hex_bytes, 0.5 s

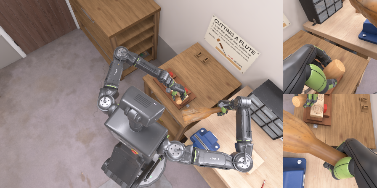R 452 1205 411, -8 91 -41, -15 40 90, 0, tips 13 51 118, 21 43 123, 3 45 124, -12 47 122, -27 47 108. L 226 1296 552, 5 92 -38, -100 2 -6, 32, tips 11 -21 124, 20 -69 125, 4 -68 125, -13 -65 122, -27 -66 109. Base. Camera 2278, -2 91 42, 100 2 0

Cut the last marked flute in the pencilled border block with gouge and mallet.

800800800800800800FFF80080080080080080080080080080080080080080080082C7EE811800800800D267EF80B7FE8008008007FA8127FA800800800800800800800800800
